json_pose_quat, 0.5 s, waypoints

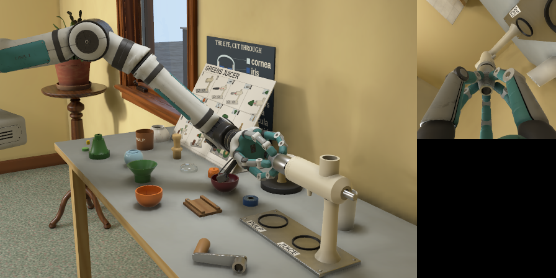R 426 -739 159, -32 -95 0, 93 -31 17, 27, tips 0 -22 146, 20 -6 147, 13 17 147, -13 18 146, -21 -7 146. Base. Camera -476 -1385 532, 70 66 -28, 69 -73 0
{"arm": {"position": [0.426, -0.739, 0.159], "rotation": [0.461, 0.608, 0.363, -0.535], "gripper": 0.027, "thumb": [0.000, -0.022, 0.146], "index": [0.020, -0.006, 0.147], "middle": [0.013, 0.017, 0.147], "ring": [-0.013, 0.018, 0.146], "little": [-0.021, -0.007, 0.146]}, "base": [0.000, 0.000, 0.000]}

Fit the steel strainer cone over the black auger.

{"arm": {"position": [0.421, -0.754, 0.160], "rotation": [0.458, 0.613, 0.359, -0.534], "gripper": 0.013, "thumb": [0.000, -0.010, 0.141], "index": [0.005, -0.003, 0.139], "middle": [0.003, 0.004, 0.138], "ring": [-0.005, 0.006, 0.139], "little": [-0.003, -0.003, 0.137]}}
